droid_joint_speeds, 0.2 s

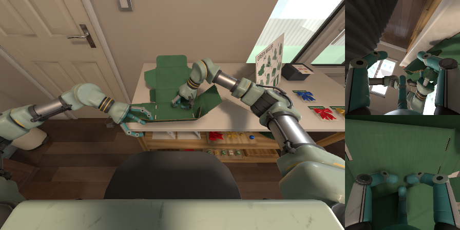R joints 73 25 -72 85 -121 95 145, 546 -34 12, -2 40 -92, 46 82 34, 22, tips 0 -19 133, 16 9 132, -16 9 133. L joints 65 60 -72 118 -81 68 69, 382 126 63, -13 -77 -63, 68 39 -62, 74, tips 0 45 146, 39 -22 147, -39 -23 146. Torso joints 283. Base. Head 0 52. Camera 98 1 492, 62 0 -78, 0 -100 0

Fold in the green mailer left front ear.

[0.00, 0.00, 0.00, 0.00, 0.00, 0.00, 0.00, 0.83, 0.000, 0.000, 0.000, 0.000, 0.000, 0.000, 0.000, 0.000, 0.000, 0.17, -0.30, 0.00, -0.33, -0.03, 0.15, 0.00, 0.48, 0.000, 0.000, 0.000, 0.000, 0.000, 0.000, 0.000, 0.000, 0.000, 0.000, 0.000, 0.000, 0.00, 0.00, 0.00]
